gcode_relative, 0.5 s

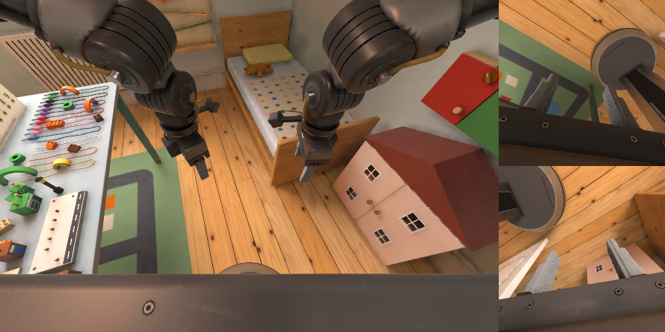R 398 -136 232, 0 0 -100, 100 0 0, 70. L 399 134 233, 1 0 -100, -81 -59 0, 66. Base. Head 0 55. Camera 121 -1 622, 57 0 -82, 0 -100 0

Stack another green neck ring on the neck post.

T1 G91 G1 X0.1 Y0.8 Z0.1
T2 G91 G1 X-0.3 Y0.3 Z-0.1
M100 (base) 104.4 8.7 9.8
